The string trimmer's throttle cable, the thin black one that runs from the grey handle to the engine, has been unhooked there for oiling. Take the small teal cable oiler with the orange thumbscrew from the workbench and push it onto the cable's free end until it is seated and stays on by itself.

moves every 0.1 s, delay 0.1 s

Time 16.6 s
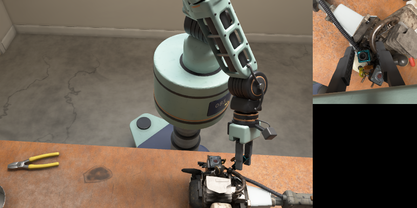C549 R562683349500579438429457444036e515563425

R503468522e526471548
Re506487528
Re485501507
R499498501e473510495
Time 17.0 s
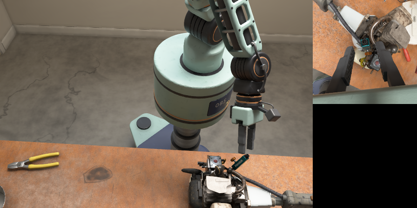C549 R563673356500578438429456444036e523554439

Re467514491
Re464517489
Re462520487
R500498500500500500540e462521488
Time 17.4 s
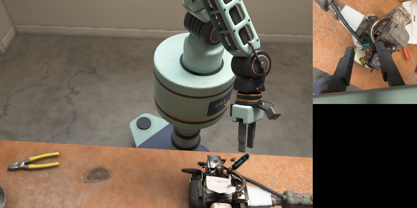C549 R563673356500579438429457444036e514557438

R501485509500500500540e471509508
R503467521500500500540e485493536
R503455530500500500540e495483556
R504450535500500500539e494484561
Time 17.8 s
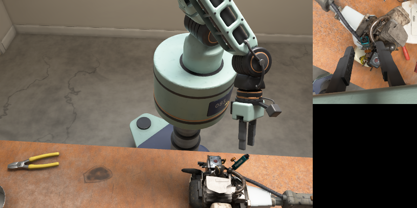C549 R563670358501579438429457444042e505561439

R504458530e489492549
R503468522e485499535
R502479515e488502520
hold
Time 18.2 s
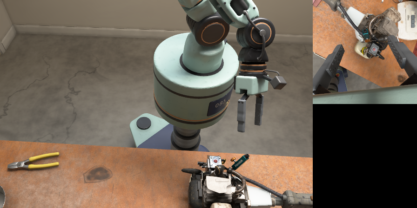C549 R564656367500579438429457444080e502557455

hold
R500498501
hold
hold
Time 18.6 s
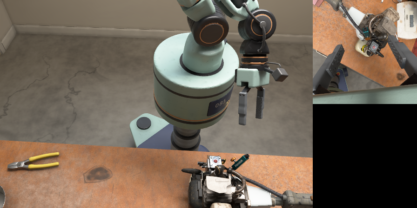C549 R565653369501579438429457444080e500558457

hold
hold
hold
hold
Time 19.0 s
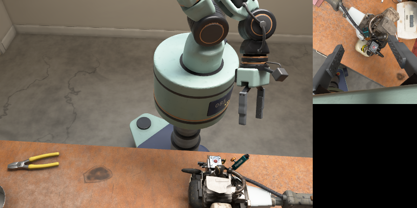C549 R564653369501579438429457444080e500558457

hold
hold
hold
hold
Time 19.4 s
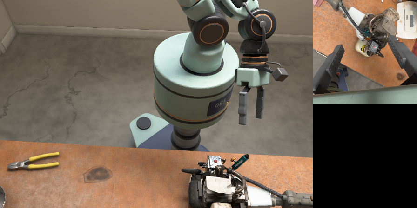C549 R564653369501579438429457444080e500558457

done
